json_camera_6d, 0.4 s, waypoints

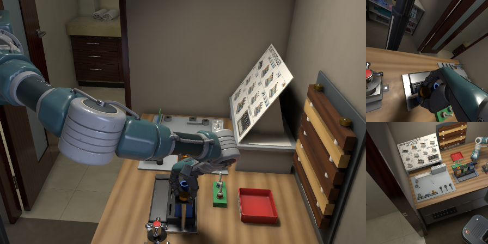R 4 201 916, -2 88 47, -70 -35 62, 28, tips 15 25 124, 23 68 125, 7 68 125, -10 40 63, -21 39 56. Base. Camera 750, 2 -88 -47
{"arm": {"position": [0.004, 0.201, 0.916], "rotation": [-0.715, 0.314, -0.624, -0.698, -0.352, 0.623], "gripper": 0.028, "thumb": [0.015, 0.025, 0.124], "index": [0.023, 0.068, 0.125], "middle": [0.007, 0.068, 0.125], "ring": [-0.010, 0.040, 0.063], "little": [-0.021, 0.039, 0.056]}, "base": [0.000, 0.000, 0.000]}

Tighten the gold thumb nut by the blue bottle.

{"arm": {"position": [0.003, 0.200, 0.916], "rotation": [0.070, 0.473, -0.879, -0.997, 0.011, -0.073], "gripper": 0.025, "thumb": [0.015, 0.028, 0.124], "index": [0.023, 0.067, 0.125], "middle": [0.007, 0.066, 0.125], "ring": [-0.010, 0.040, 0.065], "little": [-0.021, 0.039, 0.059]}, "base": [0.000, 0.000, 0.000]}
